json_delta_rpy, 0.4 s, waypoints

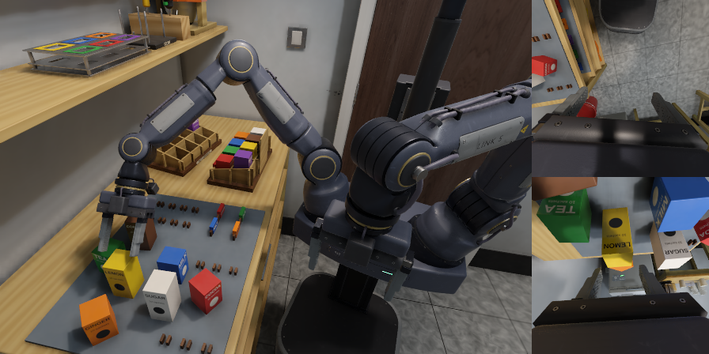R 511 -505 141, 64 20 -74, -30 95 0, 63. L 445 -33 267, 0 0 -100, 0 100 0, 110. Base. Camera 777 -37 655, -75 -34 -57, -44 89 5

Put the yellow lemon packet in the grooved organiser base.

{"right": {"position": {"x": 0.0, "y": -1.4, "z": -30.7}, "rotation": {"roll": 0.1, "pitch": 0.0, "yaw": -0.4}, "grip": 0.54}, "left": {"position": {"x": 0.0, "y": -0.2, "z": 0.3}}, "base": {"forward": -0.2, "left": -0.1, "turn_left": 0.0}}
